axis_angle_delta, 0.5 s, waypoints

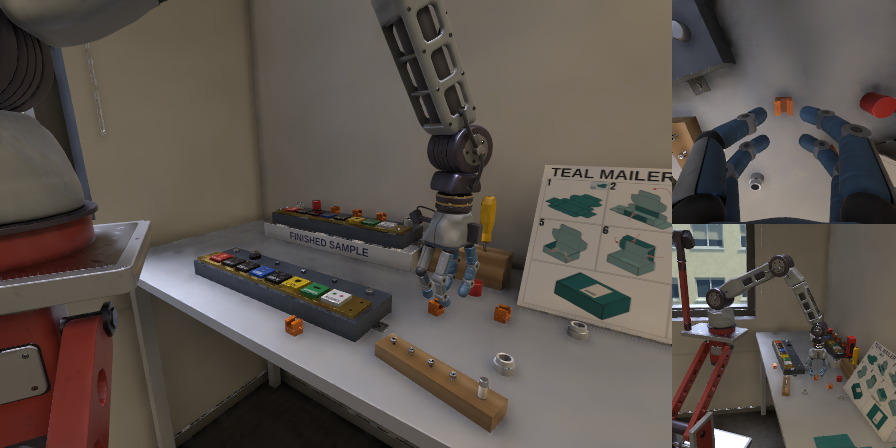R 199 -593 54, 1 0 -100, 23 -97 0, 36, tips 18 -26 147, 18 26 147, -18 26 147, -18 -26 147. Camera -221 -188 324, 88 -39 -25, -41 -91 -1

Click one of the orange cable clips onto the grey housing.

position: -0.2 0.0 -3.2; rotation: -0.89 0.44 0.06 0.3; gripper: 3.6; thumb: 0.0 0.1 0.0; index: 0.0 -0.1 0.0; middle: 0.0 -0.1 0.0; ring: 0.0 0.1 0.0
